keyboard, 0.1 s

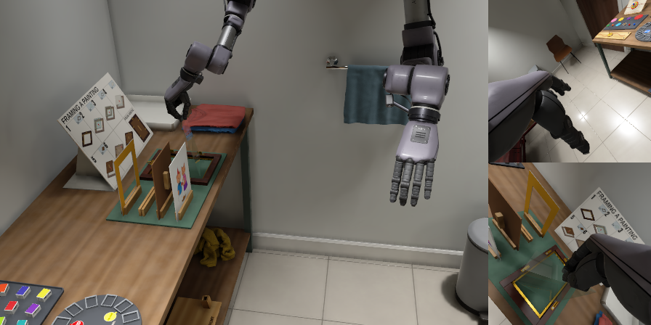R -239 775 1626, 15 99 6, -98 16 -9, 0, tips 15 40 123, 21 51 125, 5 51 124, -12 43 56, -28 40 51. L 320 642 972, 0 100 0, 42 0 91, 96, tips 15 12 123, 26 -105 124, 5 -106 125, -16 -106 122, -40 -102 103. Base. Camera 996, -2 51 86, 100 4 0

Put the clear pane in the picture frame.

R> d1 f3 e1
